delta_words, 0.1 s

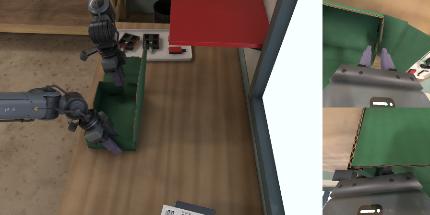R -144 910 584, 54 83 -15, 7 13 99, 26. L -150 843 828, 18 98 -2, 8 1 100, 29. Base. Camera 937, 0 77 64, 100 0 0

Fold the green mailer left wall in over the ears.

R right 2 down 6 near 1 tipright 2 L right 7 up 35 away 35 tipnear 2 tipright 3 open 23 B500500500
